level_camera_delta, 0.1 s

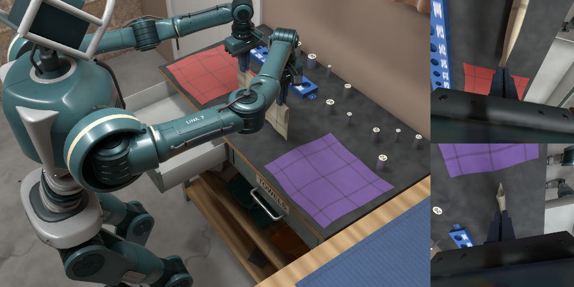R 139 940 1107, -1 100 0, -84 -1 -54, 2. L 38 940 1278, 1 100 -1, -84 0 -54, 2. Base. Camera 1884, -4 71 71, 100 6 0

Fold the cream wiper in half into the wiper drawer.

R500500500500500500498 L500500500500500500498 B500500500
